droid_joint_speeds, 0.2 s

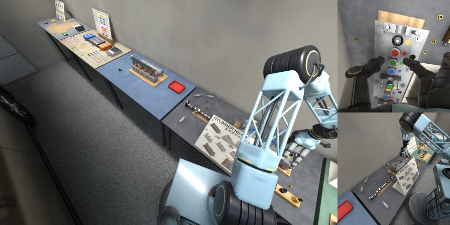R joints 0 58 -57 107 62 53 106, 549 -420 151, 1 -1 -100, -97 25 -1, 48, tips 0 -36 176, 30 124 158, 0 35 178, -30 124 157. Torso joints 638. Base. Camera 7 228 938, 54 20 -82, 35 -94 0

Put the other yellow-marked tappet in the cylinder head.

[-0.05, -0.28, 0.09, 0.06, -0.30, -0.05, -0.98, 0.67, 0.000, 0.000, 0.000, 0.000, 0.000, 0.000, 0.000, 0.000, 0.000, 0.000, 0.000, 0.000, -0.004, 0.000, 0.000, 0.00]
